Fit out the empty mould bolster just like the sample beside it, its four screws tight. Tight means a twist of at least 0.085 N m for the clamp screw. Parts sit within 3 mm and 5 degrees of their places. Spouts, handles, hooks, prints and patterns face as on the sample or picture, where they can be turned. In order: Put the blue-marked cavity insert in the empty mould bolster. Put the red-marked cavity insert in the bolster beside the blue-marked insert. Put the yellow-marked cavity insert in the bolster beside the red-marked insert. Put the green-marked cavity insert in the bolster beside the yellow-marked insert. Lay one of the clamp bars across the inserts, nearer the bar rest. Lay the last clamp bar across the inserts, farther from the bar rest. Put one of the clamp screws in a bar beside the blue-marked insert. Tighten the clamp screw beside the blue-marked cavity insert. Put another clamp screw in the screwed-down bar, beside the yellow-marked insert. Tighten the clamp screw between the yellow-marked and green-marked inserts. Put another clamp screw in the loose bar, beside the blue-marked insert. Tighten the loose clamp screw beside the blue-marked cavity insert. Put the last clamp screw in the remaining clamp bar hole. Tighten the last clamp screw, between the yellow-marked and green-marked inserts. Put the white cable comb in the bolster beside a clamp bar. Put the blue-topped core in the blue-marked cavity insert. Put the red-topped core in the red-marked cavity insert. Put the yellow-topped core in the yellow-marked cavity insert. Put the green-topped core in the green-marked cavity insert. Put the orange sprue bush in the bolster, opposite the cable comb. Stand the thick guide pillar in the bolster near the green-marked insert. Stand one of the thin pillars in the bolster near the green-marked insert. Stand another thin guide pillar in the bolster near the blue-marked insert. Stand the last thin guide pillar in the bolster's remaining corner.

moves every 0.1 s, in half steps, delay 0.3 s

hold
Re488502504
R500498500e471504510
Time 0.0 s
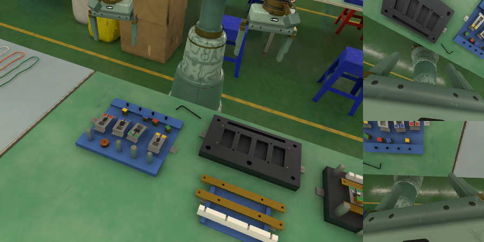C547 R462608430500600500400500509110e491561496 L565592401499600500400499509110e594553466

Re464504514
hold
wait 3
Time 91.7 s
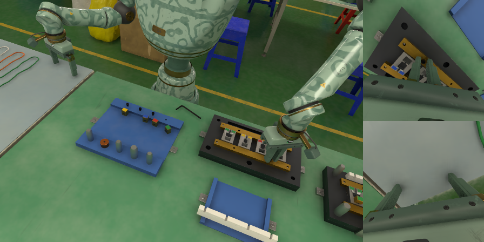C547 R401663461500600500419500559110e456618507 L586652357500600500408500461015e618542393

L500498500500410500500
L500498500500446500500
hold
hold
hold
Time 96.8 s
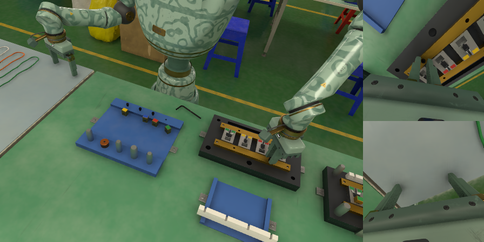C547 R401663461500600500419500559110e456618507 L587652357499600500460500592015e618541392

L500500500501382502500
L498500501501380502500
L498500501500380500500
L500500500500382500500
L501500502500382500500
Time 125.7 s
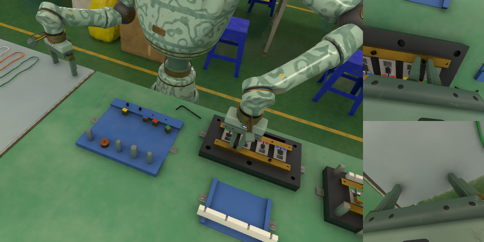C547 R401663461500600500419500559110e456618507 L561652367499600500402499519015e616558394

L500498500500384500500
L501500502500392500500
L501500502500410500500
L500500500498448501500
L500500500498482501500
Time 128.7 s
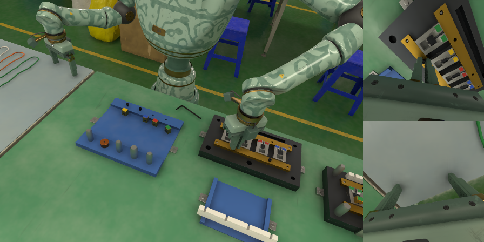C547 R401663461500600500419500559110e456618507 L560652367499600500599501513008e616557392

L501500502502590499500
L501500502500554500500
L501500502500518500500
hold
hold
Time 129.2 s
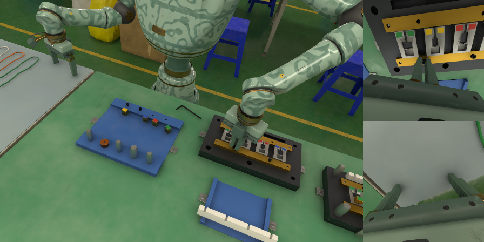C547 R401663461500600500419500559110e456618507 L560652367499600500568501427008e616556392

L501500502500450500510
L501500502500400500507
L501500502500382500500
L499498498500382500500e501510504
L497498500500382500500
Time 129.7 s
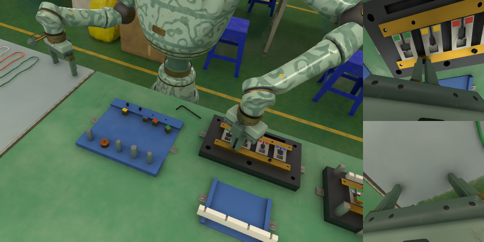C547 R400663461500600500419500559110e456618507 L560652367499600500582501443018e616556392

L500498500500380500500
L500498500500380500500
L500498500501380502500
L500500500500380500500
L500498500500382500500
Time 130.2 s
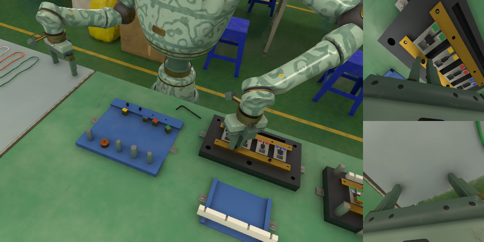C547 R401663461500600500419500559110e456618507 L560652367499600500588501548015e616557393

L500498500500382500500
L501500502500382500500
L501500502500380500500
L500500500500382500500
L500500500500382500500
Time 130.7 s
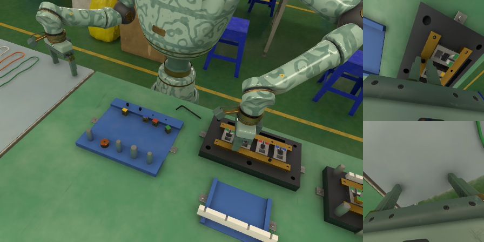C547 R401663461500600500419500559110e456618507 L560652367499600500495500600015e616558393

L500500500500382500500
L500498500498382501500
L500498500498380501500
L501498502501380502500
L500500503501382502500
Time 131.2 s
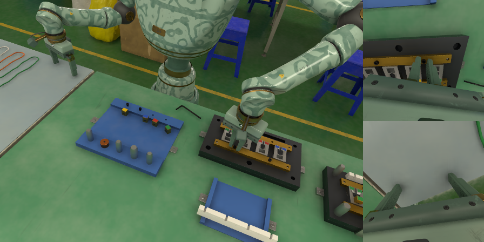C547 R401663461500600500419500559110e456618507 L560652367500600500408500540015e616558393

L500500500500382500500
L500500500500382500500
L500500500500392500500
L498500501500410500500
L500498500500448500500
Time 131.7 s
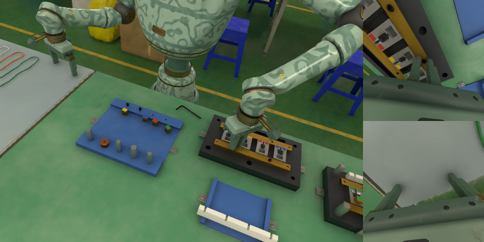C547 R401663461500600500419500559110e456618507 L560652367499600500423500436015e616558394

L500498500
hold
L498500501500500500500
hold
hold
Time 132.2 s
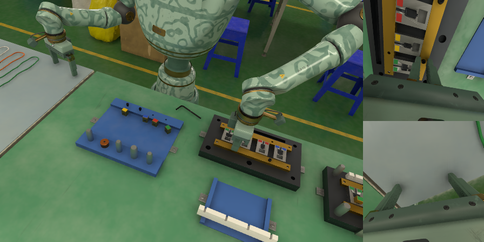C547 R401663461500600500419500559110e456618507 L560652367499600500467500406015e616558394

L501500502498550501485
L501500502500600500500
L501500502500616500500
L501500502500618500500
L501500502499620498500
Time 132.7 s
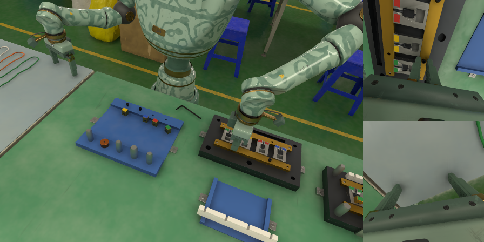C547 R401663461500600500419500559110e456618507 L560652367499600500445499417008e616558393

L501500502499620498500
L501500502502618499500e503502503
L500500500502618499500
L500500500500620500500
L500500500500620500500
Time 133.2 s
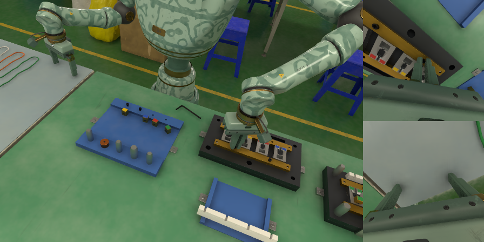C547 R400663461500600500419500559110e456618507 L560652367499600500401499512008e616558393

L500500500500618500500
L500500500500618500500
L500500500499618498500
L498500501499620498500
L498500501500620500500
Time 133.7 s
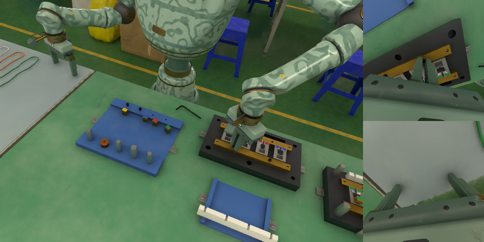C547 R401663461500600500419500559110e456618507 L561652367499600500467499594008e616558393

L500500503500618500500
L500500503500618500500
L500498503500618500500
L500500503500618500500
L500500503502620499500
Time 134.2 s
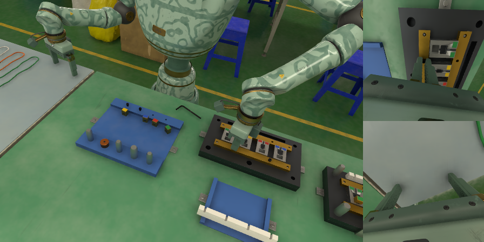C547 R401663461500600500419500559110e456618507 L560652367499600500570501571008e616557393

L500500503502620499500
L501500504500618500500
L501500504500606500500
L503498503502588499500
L503498503502552499500
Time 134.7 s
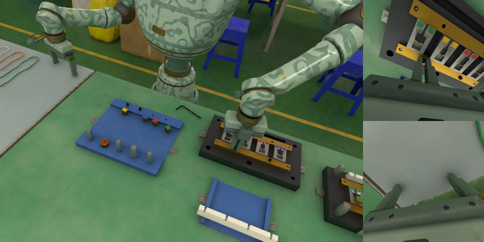C547 R401663461500600500419500559110e456618507 L560652367499600500595501469008e616557392

L503498503500520500500
hold
hold
L501498502500500500500
hold
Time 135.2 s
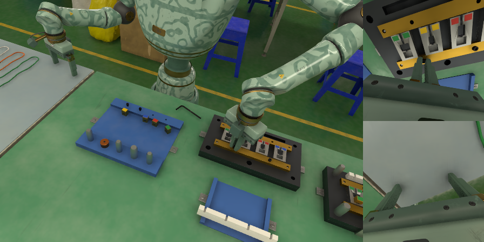C547 R400663461500600500420500559110e456618507 L560652367499600500565501424008e616556392

hold
hold
L500500500500500500500
hold
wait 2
L501498502500490500510
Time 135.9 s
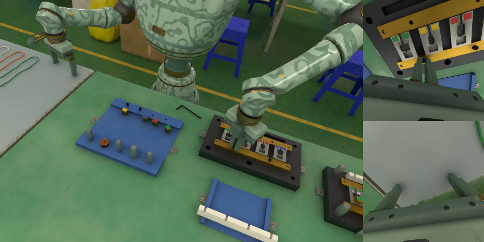C547 R401663461500600500419500559110e456618507 L560652367498600500565501424008e616557392

L501498502502448499507
L501498502502404499500
L501500502500384500500
L501500502500382500500
L500498500500380500500
L500498500500380500500
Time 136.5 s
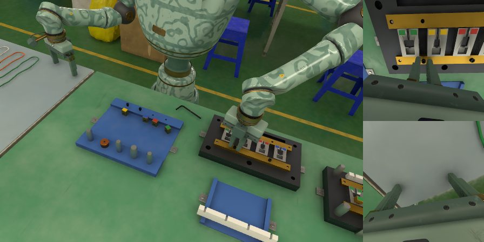C547 R401663461500600500419500559110e456618507 L560652367499600500593501462015e616557392

L500500500500382500500
L501500502500382500500
L501500502500380500500
L500498500500382500500
L498498501500382500500
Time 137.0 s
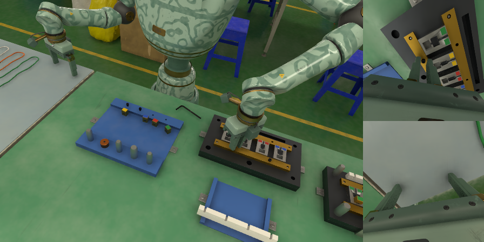C547 R401663461500600500419500559110e456618507 L560652367499600500575501566015e616557393

L498498501500382500500
L500500500501380502500
L500500500500380503500
L500500500500382500500
L501498502500382500500
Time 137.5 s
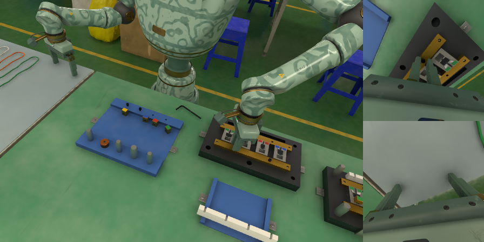C547 R401663461500600500419500559110e456618507 L560652367500600500474500596015e616557393

L500498500500380500500
L500500500500382500500
L500500500500380500500
L501500502500380500500
L501500502500382500500
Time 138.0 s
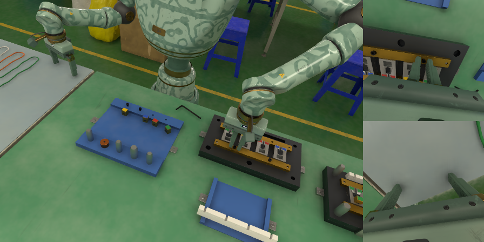C547 R401663461500600500419500559110e456618507 L560652367499600500402499519015e616557393

L500500500498384501500
L500498500498394501500
L500498500500410500500
L498498501501446502500
hold
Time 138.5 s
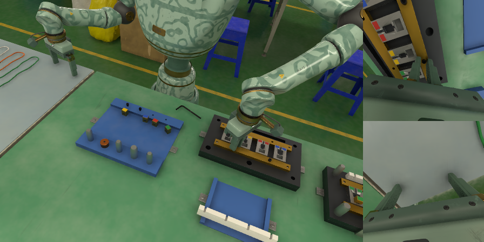C547 R401663461500600500419500559110e456618507 L561652367500600500438500421015e616557393

L500500500500498500500
hold
hold
L500500500500550500492
L500500500500600500500
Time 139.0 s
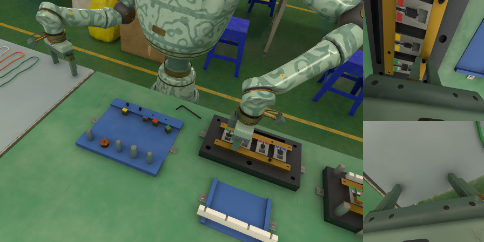C547 R401663461500600500419500559110e456618507 L560652367499600500467500406015e616558393

L501500502500618500500
L501498502500618500500
L501498502499618498500
L501498502499620498500
L501500502500620500500
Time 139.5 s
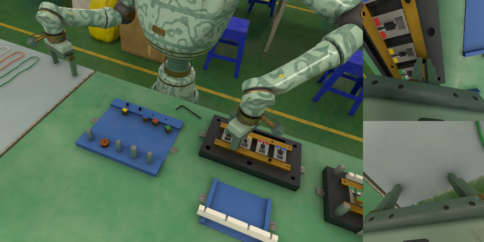C547 R401663461500600500419500559110e456618507 L560652367499600500414499448008e616557393

L501500502502618499500
L501500502502618499500
L501500502500618500500
L501500502500618500500
L501498502499620498500
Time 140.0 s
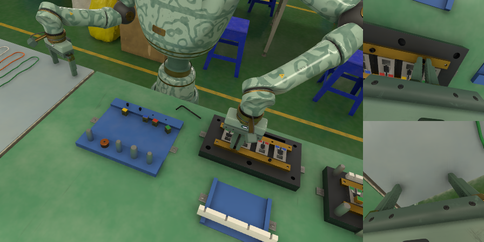C547 R400663461500600500419500559110e456618507 L560652367499600500416499554008e616557393

L501498502499620498500
L501500502499620498500
L501500502500618500500
L501500502502618499500
L501500502499618498500
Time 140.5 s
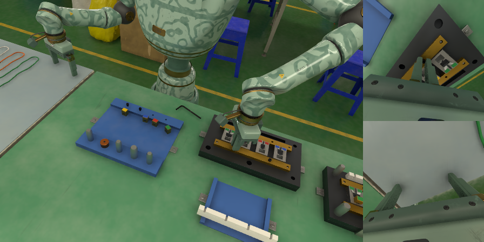C547 R401663461500600500419500559110e456618507 L560652367499600500511500599008e616557392

L501498502499620498500
L501498502500620500500
L501500502500618500500
L501500502500618500500
L501500502499616498500
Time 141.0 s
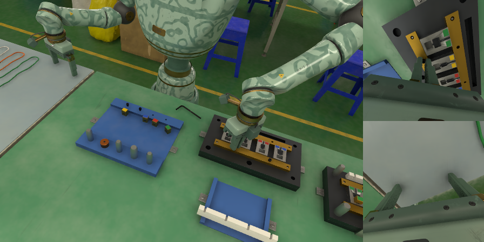C547 R400663461500600500419500559110e456618507 L560652367499600500594501534008e616556392

L501500502499608498500
L501498502502590499500
L501498502502552499500
L501498502500518500500
hold
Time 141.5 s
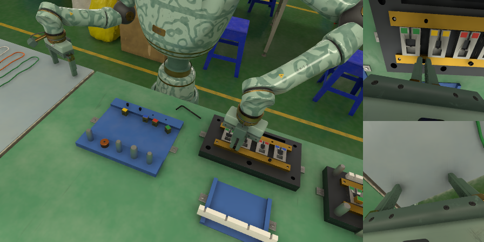C547 R400663461500600500419500559110e456618507 L560652367499600500576501436008e616556392

hold
L501498502500450500507
L501498502500400500500
L501498502500380500500
L500500500500380500500
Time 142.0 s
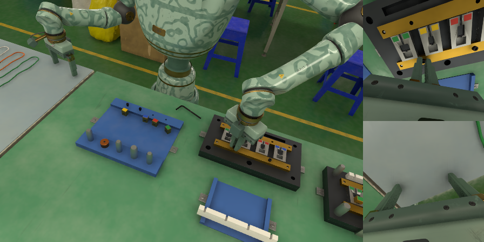C547 R401663461500600500419500559110e456618507 L560652367499600500569501427008e616556392

L499500498500382500500
L500498500500382500500
L500498503500380500500
L498500501500380500500
L500500500500382500500
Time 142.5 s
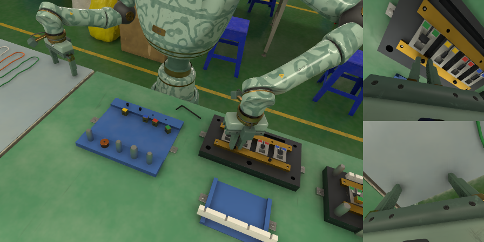C547 R401663461500600500419500559110e456618507 L560652367499600500596501528015e616556392

L500498500500382500500
L500498500498382501500e504502505
L500500500498380501500
L501500502501380502500
L500498500501382502500
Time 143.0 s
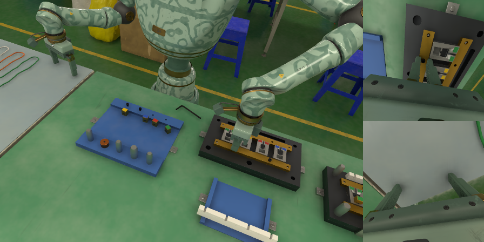C547 R401663461500600500419500559110e456618507 L560652367500600500518500598015e616557393

L500498500500382500500
L500500500500382500500
L498500501500380500500
L500500503500380500500
L501500502500382500500
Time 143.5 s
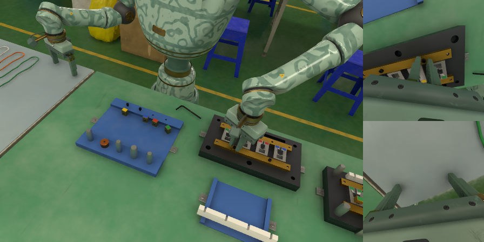C547 R401663461500600500419500559110e456618507 L560652367499600500420500560015e616557393

L500500500501382502500
L500498500500380503500
L500498500498382501500
L500498500500394500500
L500500500500412500500
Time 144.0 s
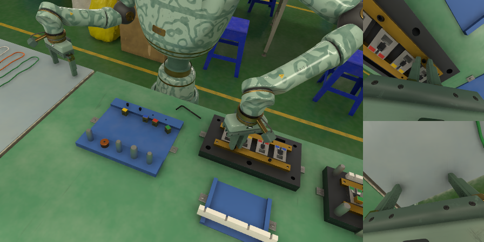C547 R401663461500600500419500559110e456618507 L560652367499600501411499454015e616557393

L500500500500446500500
hold
hold
hold
L500500500500550500492
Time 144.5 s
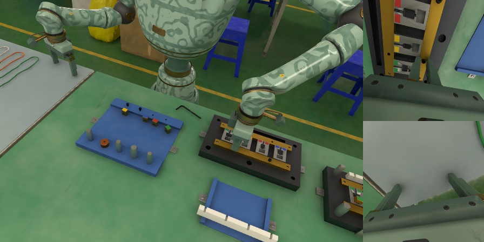C547 R401663461500600500419500559110e456618507 L560652367499600500467500406015e616558393

L500500500500598500500
L501500502500616500500
L501500502499618498500
L501500502499618498497
L501500502502618499500
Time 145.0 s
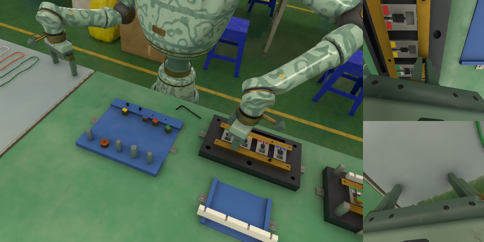C547 R400663461500600500419500559110e456618507 L560652367499600500428499430008e616557393

L501500502502618499500
L501500502500618500500
L501500502500620500500
L501500502499618498500
L501500502499618498500
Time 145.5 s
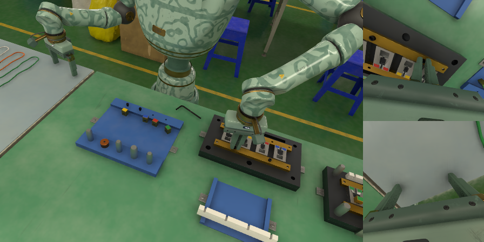C547 R400663461500600500419500559110e456618507 L560652367499600500406499533008e616557393

L501500502499618498500
L501500502502618499500
L501500502502618499500
L501500502500618500500
L501500502499618498500
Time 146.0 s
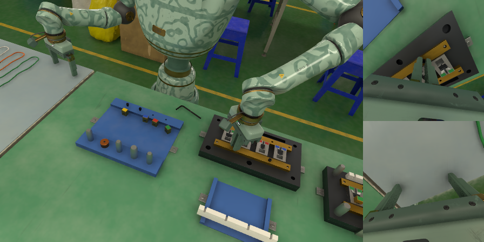C547 R400663461500600500419500559110e456618507 L560652367499600500487500599008e616557392

L501500502499618498500
L501500502500616500500
L501500502500606500500
L501500502500590500500
L501500502500554500500
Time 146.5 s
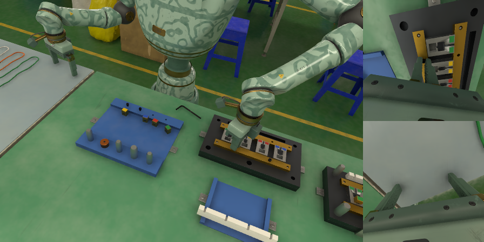C547 R400663461500600500419500559110e456618507 L560652367499600500583501556008e616556392

hold
hold
hold
L501500502500498500505
hold
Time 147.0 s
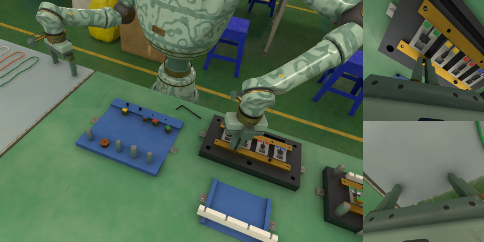C547 R400663461500600500419500559110e456618507 L560652367499600500600501506008e616556392

hold
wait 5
L500498497
L499498493502500499500
L499498493
hold
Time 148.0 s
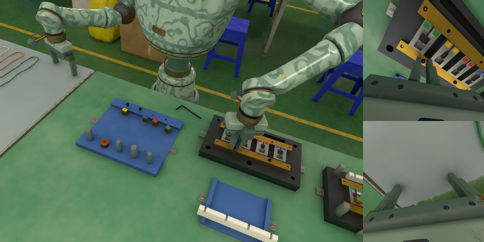C547 R401663461500600500419500559110e456618507 L560652367499600500600501507013e616556392

L500500500
L500502500
L500504500
hold
hold
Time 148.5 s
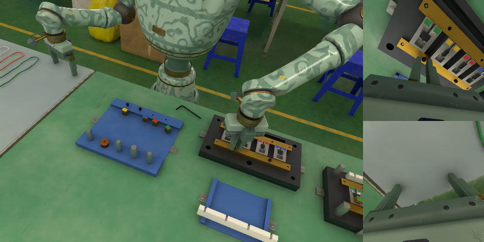C547 R401663461500600500419500559110e456618507 L560652366499600501600500507013e615557392

hold
L500498500500500500487
hold
hold
hold
hold
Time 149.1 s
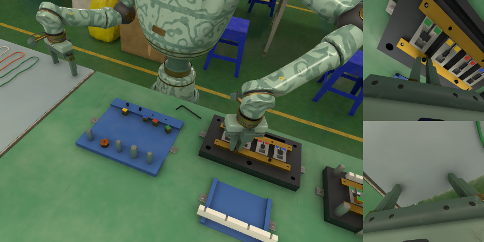C547 R401663461500600500419500559110e456618507 L560652366499600501600500507008e615558392

hold
L498500501499522498500
L498500501500544500500
L498500501500552500500
L498500501500552500500
L498500501500548500500
L498500501500540500500
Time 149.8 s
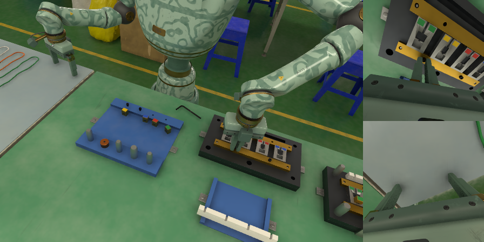C547 R401663461500600500419500559110e456618507 L560652366500600501598500481008e615558392

L498500501500524500500
L498500501500510500500
hold
hold
L498500501500508500500
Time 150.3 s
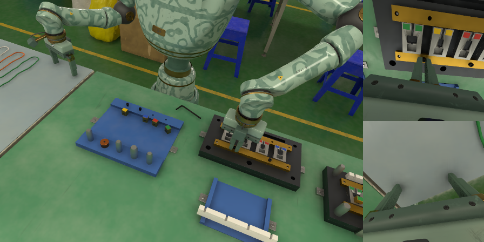C547 R401663461500600500419500559110e456618507 L560652366500600500589500455008e615558392

L498500501500514500500
L498500501500516500500
L498500501501514502500
hold
hold
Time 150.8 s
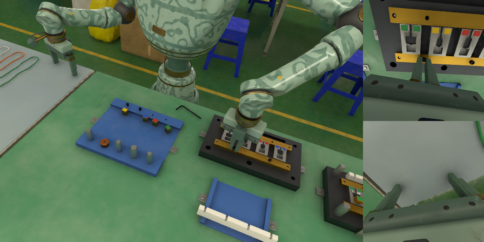C547 R401663461500600500419500559110e456618507 L560652366500600500586500448008e615558392

L498500501500502500500
hold
L498500501500502500510
L498500501500502500506
hold
L502498499
hold
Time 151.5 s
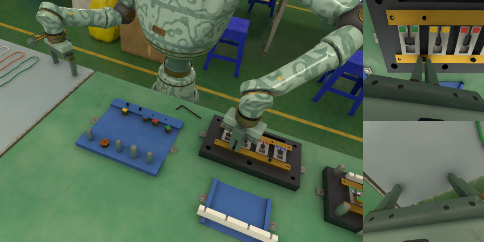C547 R401663461500600500419500559110e456618507 L559653366500600501584501445018e615558392

hold
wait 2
L501496502
L500478503
L493460504500496500500
L463454518500476500500
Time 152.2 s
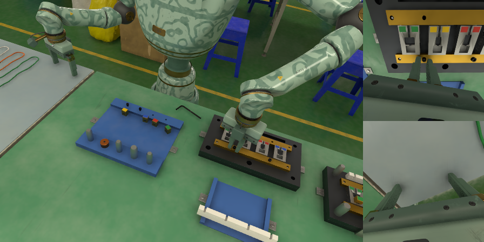C547 R401663461500600500419500559110e456618507 L560652366500600501583500445014e615558392

L433460535500452500500
L421474543500424500500
L421488543500402500500e467574499
L423496542500390500500
L424498540500388500500
